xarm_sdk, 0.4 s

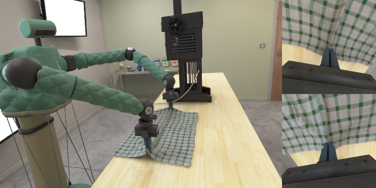R 862 -305 994, 0 0 -100, 100 -5 0, 3. L 911 273 994, 0 0 -100, -100 4 0, 3. Camera 1092 -1110 1499, -28 93 -26, 96 26 -10
right.set_servo_cartesian([861.6, -304.8, 993.8, 180.0, 0.2, 87.1])
right.set_gripper_position(21)
left.set_servo_cartesian([910.6, 272.5, 993.7, -179.8, -0.2, -92.6])
left.set_gripper_position(23)

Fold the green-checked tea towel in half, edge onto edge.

right.set_servo_cartesian([860.2, -302.0, 994.3, 180.0, 0.2, 87.1])
right.set_gripper_position(46)
left.set_servo_cartesian([909.8, 272.9, 995.3, -179.8, -0.1, -92.6])
left.set_gripper_position(42)
